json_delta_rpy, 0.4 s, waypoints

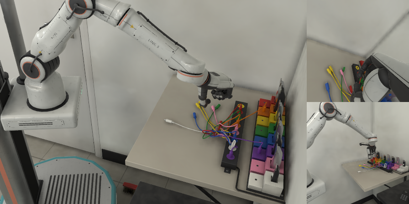R 739 -99 128, 14 11 -98, 81 57 18, 9, tips 24 45 155, 25 89 157, 9 61 105, -14 57 94, -31 56 84. Base. Camera 392 -1119 919, 8 79 -61, 100 -9 2

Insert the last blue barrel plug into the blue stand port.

{"arm": {"position": {"x": -30.5, "y": 36.2, "z": -31.7}, "rotation": {"roll": 11.2, "pitch": 14.4, "yaw": -16.1}, "grip": 0.06, "thumb": {"thumb_x": 0.1, "thumb_y": 0.5, "thumb_z": 0.2}, "index": {"index_x": -0.1, "index_y": 0.2, "index_z": 0.1}, "middle": {"middle_x": 0.0, "middle_y": 0.0, "middle_z": 0.1}, "ring": {"ring_x": -0.1, "ring_y": 0.3, "ring_z": -0.2}, "little": {"little_x": 0.4, "little_y": -0.4, "little_z": -0.7}}}
